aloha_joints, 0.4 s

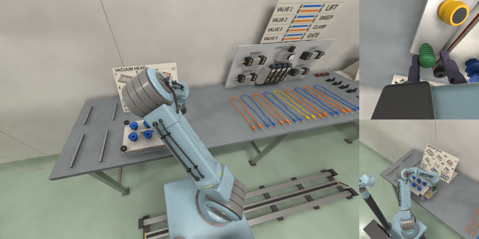R joints -49 41 -58 113 29 61 97, 513 64 74, 0 0 -100, -55 84 0, 39. Torso joints 500. Base. Camera 17 168 625, 65 -14 -75, -21 -98 0
[-0.853, 0.718, -1.015, 1.974, 0.503, 1.061, 1.693, 0.54, 0.500, 0.000, 0.000, 0.000]

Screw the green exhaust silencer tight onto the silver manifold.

[-0.807, 0.687, -0.939, 1.958, 0.456, 1.022, 1.517, 0.54, 0.500, 0.000, 0.000, 0.000]
